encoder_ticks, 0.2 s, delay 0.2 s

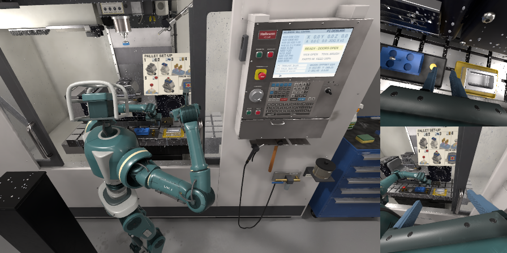R joints 105 77 -43 118 -53 72 -6, 334 -210 1453, 52 76 -39, 85 -50 17, 110. L joints 79 58 -77 118 -119 103 102, 460 303 1081, 30 33 -90, 74 -68 -1, 31. Torso joints 491. Base. Camera -171 -826 1886, 55 63 -55, 74 -67 -3
3239,2925,1559,3388,1443,2868,1983,110,2947,2707,1177,3393,694,3224,3211,31,491,0,0,2048

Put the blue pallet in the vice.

3239,2926,1559,3388,1442,2868,1984,110,2914,2938,1205,3524,720,3157,3140,31,491,0,0,2048
